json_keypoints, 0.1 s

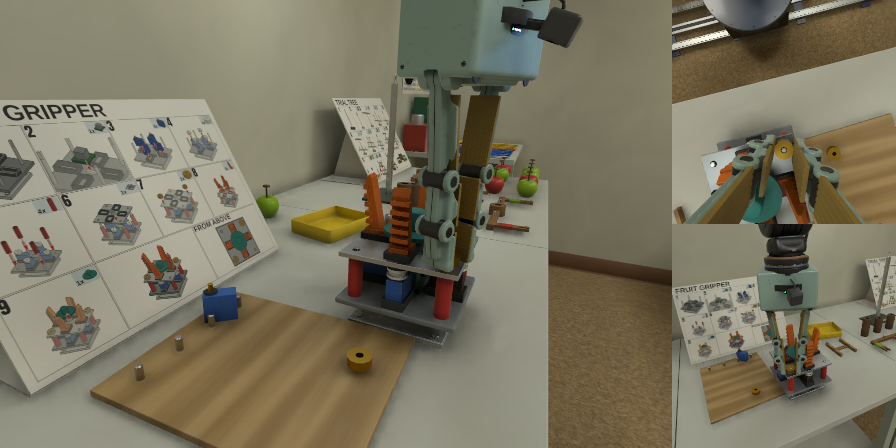R 647 -281 130, 0 0 -100, 73 68 0, 25. Base. Camera 758 120 278, 3 -95 -31, -100 -3 2
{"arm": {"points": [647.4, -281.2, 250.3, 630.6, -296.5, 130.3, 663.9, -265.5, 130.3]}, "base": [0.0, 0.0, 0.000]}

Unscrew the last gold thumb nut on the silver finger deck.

{"arm": {"points": [647.0, -282.3, 250.3, 626.1, -300.8, 130.3, 667.5, -263.4, 130.3]}}
